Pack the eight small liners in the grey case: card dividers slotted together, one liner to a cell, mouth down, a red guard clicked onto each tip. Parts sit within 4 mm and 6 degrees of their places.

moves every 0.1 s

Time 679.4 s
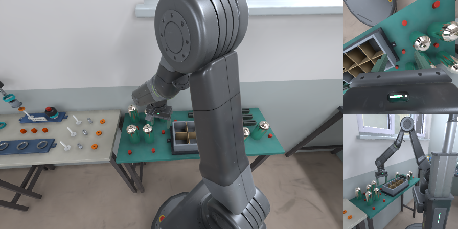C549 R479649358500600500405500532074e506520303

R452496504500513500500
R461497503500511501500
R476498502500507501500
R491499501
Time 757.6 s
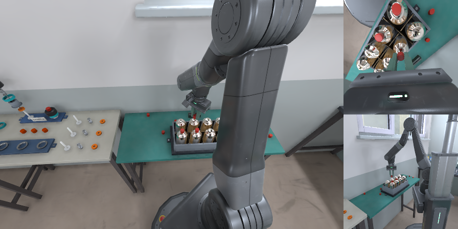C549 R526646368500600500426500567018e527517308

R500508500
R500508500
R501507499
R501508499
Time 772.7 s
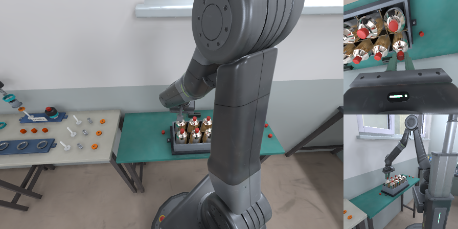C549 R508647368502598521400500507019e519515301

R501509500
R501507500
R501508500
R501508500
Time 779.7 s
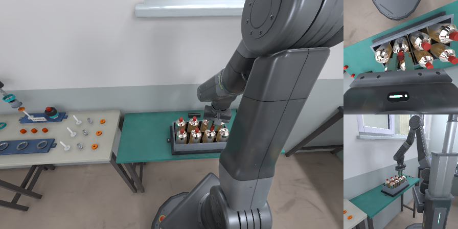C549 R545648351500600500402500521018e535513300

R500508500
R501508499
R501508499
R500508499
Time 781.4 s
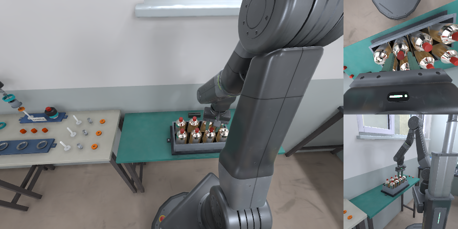C549 R545649351500600500402500521036e535513300

R521472505
R537479510
R546490514
R549500515
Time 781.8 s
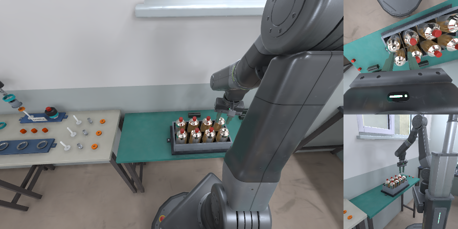C549 R559639356500600500402500521036e541512296

R548510515
R547516515
R546520515
R546521514
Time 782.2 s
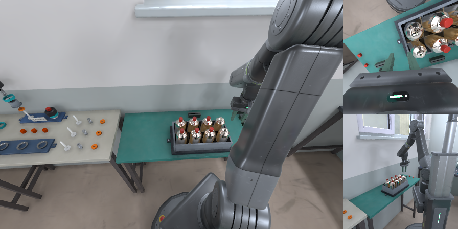C549 R577644361500600500402500521036e551517309

R545521513
R545520513
R545520514
R545520514
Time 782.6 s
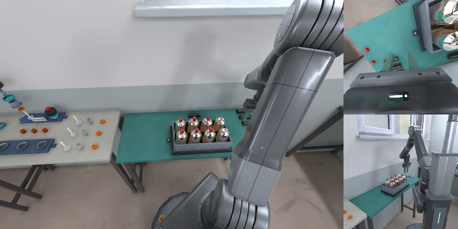C549 R598654368500600500402500521036e563526320

R545520513
R544520513
R544520514
R545520514
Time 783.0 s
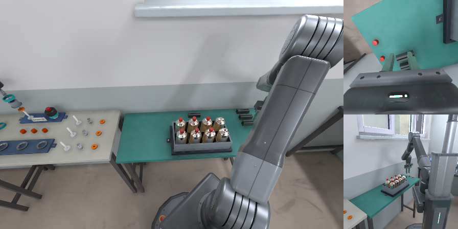C549 R620664375500600500402500521036e576538329

R545520513500500500500
R543519513
R537516511
R528512508
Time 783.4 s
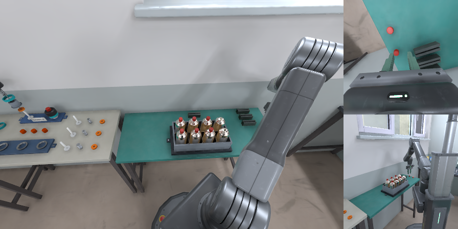C549 R637672380499600500402499521036e588551335

R515506504
hold
hold
hold
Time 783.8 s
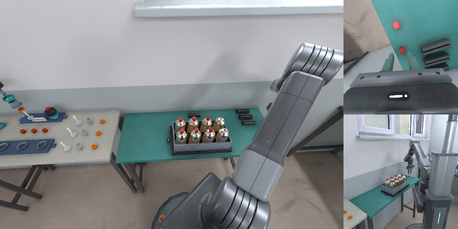C549 R643674382500600500402500521036e591555336

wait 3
R499499499
hold
hold
R498512500
R497525501
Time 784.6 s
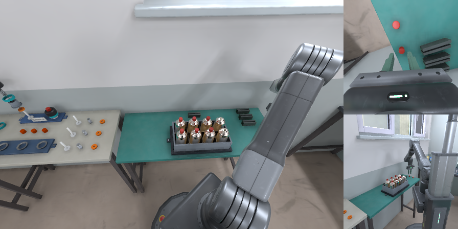C549 R643676383500600500402500521036e591556337

R497526500
R499519499
R499510499
R500503499
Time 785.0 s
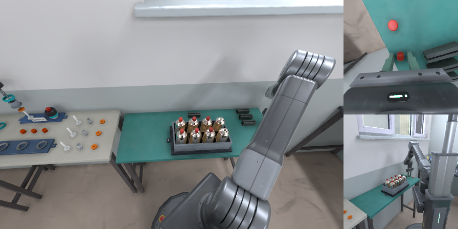C549 R642686383500600500402500521036e592561340

hold
R500499499500500500464
hold
hold
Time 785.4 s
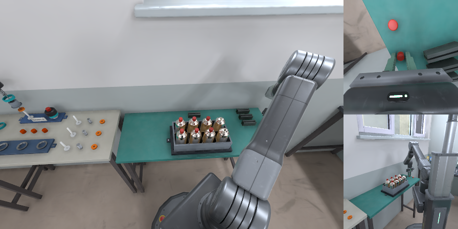C549 R642686383500600500402500521026e592561340

hold
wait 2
R499497499
R494486498
R487475497
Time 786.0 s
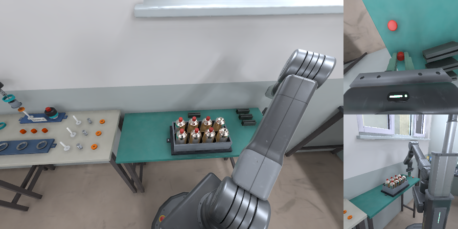C549 R641683382500600500402500521019e591559339

R474471495
R462472493
R456472492
R456473492
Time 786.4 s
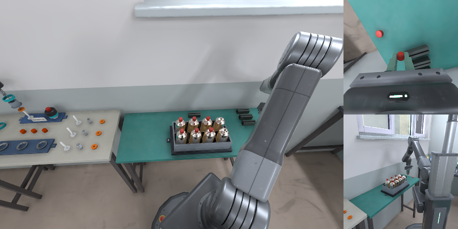C549 R628672381500600500402500521019e581545334

R457473492
R457473492
R456473492
R456473492
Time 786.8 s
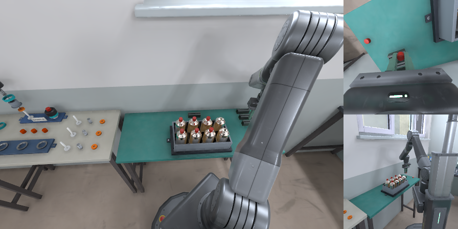C549 R607659377500600500402500521019e567533327

R456473492
R456473492
R455477492
R454482491
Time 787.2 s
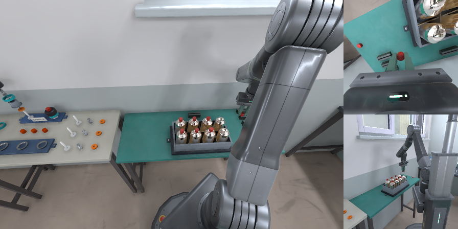C549 R587648374500600500402500521019e555523318

R452490491
R451497491
R458500493
R468501494
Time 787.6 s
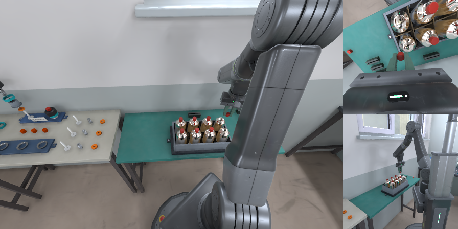C549 R568646371500600500402500521019e544519312

R483500496
R495500498
hold
hold
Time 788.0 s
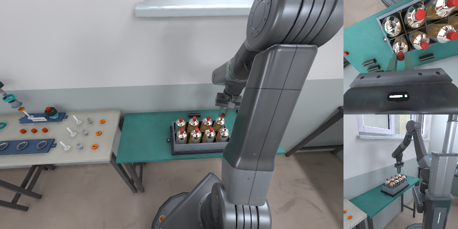C549 R562646370500600500402500521019e542518312

hold
hold
hold
R501499498
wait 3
